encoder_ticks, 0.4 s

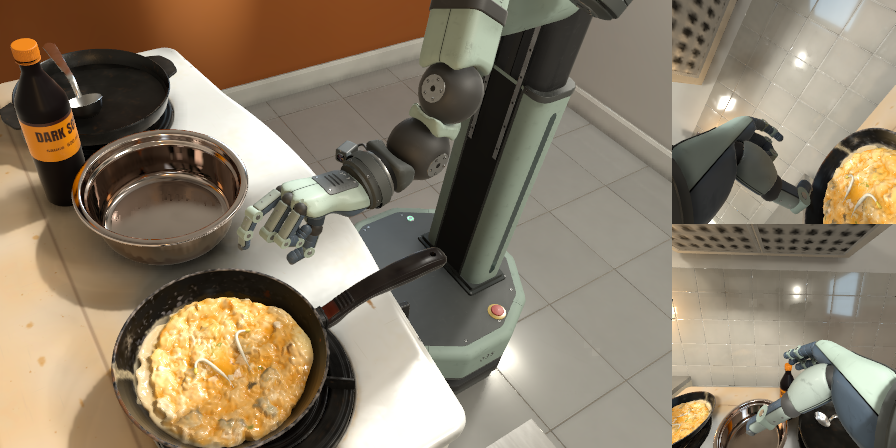R joints 144 36 69 131 53 31 40, 497 -37 391, 46 68 -57, 89 -37 28, 81, tips 13 -10 103, 18 89 104, 3 90 105, -11 90 102. L joints 125 -1 -27 102 -25 54 -7, 652 330 191, 66 12 -75, -75 3 -66, 42, tips 13 -2 99, 13 -76 99, 6 -36 62, -8 -34 55. Torso joints 735. Camera 857 721 695, -41 -56 -72, -85 52 8
3691,2461,2829,3544,2652,2403,2503,81,13,-10,103,18,89,104,3,90,105,-11,90,102,3475,2037,1741,3203,1762,2659,1973,42,13,-2,99,13,-76,99,6,-36,62,-8,-34,55,735

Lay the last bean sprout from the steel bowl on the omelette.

3690,2461,2829,3543,2652,2404,2503,81,13,-10,103,18,89,104,3,90,105,-11,90,102,3482,2020,1728,3260,1735,2762,1943,42,13,-2,99,13,-76,99,6,-36,62,-8,-34,55,735
